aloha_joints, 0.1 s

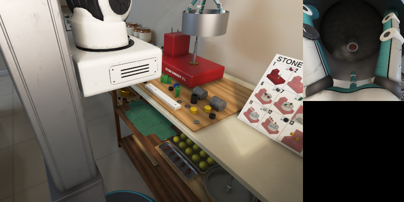R joints -24 50 55 0 75 -69, 698 288 1199, 0 0 -100, -5 100 0, 158, tips 0 -107 132, 99 -33 140, 58 82 143, -60 81 142, -101 -30 139. Torso joints 854. Base. Camera -96 -476 1347, 45 72 -53, 85 -53 0
[-0.423, 0.865, 0.966, -0.004, 1.308, -1.197, 1.00, 0.000, -0.107, 0.132, 0.099, -0.033, 0.140, 0.058, 0.082, 0.143, -0.060, 0.081, 0.142, -0.101, -0.030, 0.139, 0.854, 0.000, 0.000, 0.000]

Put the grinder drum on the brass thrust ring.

[-0.457, 0.893, 0.917, -0.002, 1.326, -1.203, 1.00, 0.000, -0.141, 0.097, 0.130, -0.033, 0.109, 0.074, 0.105, 0.113, -0.071, 0.108, 0.112, -0.140, -0.042, 0.089, 0.855, 0.000, 0.000, 0.000]
